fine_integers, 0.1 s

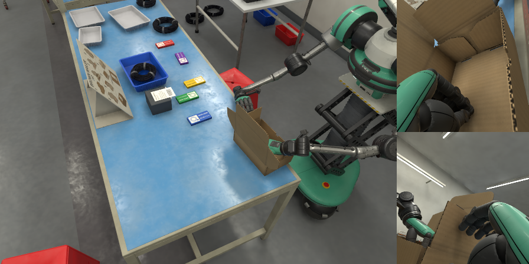R 581 -130 840, 19 94 -28, 29 22 93, 53, tips 15 13 124, 21 80 125, 4 81 125, -13 82 122, -27 84 110. L 604 52 766, 10 -15 -98, -54 82 -18, 0, tips 15 -47 122, 22 -51 125, 4 -47 123, -13 -51 122, -28 -53 109. Base. Camera 1191 616 1794, -26 -59 -76, -92 39 1
58103,-13007,83955,-5432,-24376,-18642,5253,1503,1320,12442,2095,8040,12527,390,8107,12542,-1273,8165,12171,-2747,8400,10956,60416,5236,76594,-8739,29552,-2730,0,1455,-4721,12193,2238,-5053,12538,399,-4684,12330,-1270,-5094,12164,-2768,-5264,10950,0,0,0

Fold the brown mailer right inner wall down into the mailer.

58486,-11267,84058,-4773,-25951,-17611,5833,1503,1120,12442,2095,8540,12527,390,8207,12542,-1273,8265,12171,-2742,8588,10957,60319,5404,75276,-8745,29612,-2465,0,1977,-7484,10524,1878,-3162,11599,523,-4054,12039,-1270,-5164,12163,-2773,-5304,10949,12,4,3
